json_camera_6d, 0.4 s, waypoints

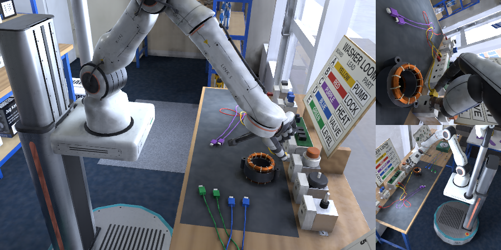R 314 90 1026, 49 71 50, 9 -61 79, 5, tips 22 48 176, 22 84 178, 9 64 89, -14 62 79, -32 60 72. Base. Camera 1555, 3 -85 -52
{"arm": {"position": [0.314, 0.090, 1.026], "rotation": [-0.865, 0.343, 0.366, 0.089, -0.612, 0.785], "gripper": 0.005, "thumb": [0.022, 0.048, 0.176], "index": [0.022, 0.084, 0.178], "middle": [0.009, 0.064, 0.089], "ring": [-0.014, 0.062, 0.079], "little": [-0.032, 0.060, 0.072]}, "base": [0.000, 0.000, 0.000]}

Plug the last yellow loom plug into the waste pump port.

{"arm": {"position": [0.320, 0.116, 1.040], "rotation": [-0.867, 0.326, 0.378, 0.108, -0.617, 0.779], "gripper": 0.000, "thumb": [0.023, 0.060, 0.173], "index": [0.024, 0.074, 0.175], "middle": [0.009, 0.064, 0.089], "ring": [-0.015, 0.062, 0.079], "little": [-0.031, 0.060, 0.071]}, "base": [0.000, 0.001, 0.000]}
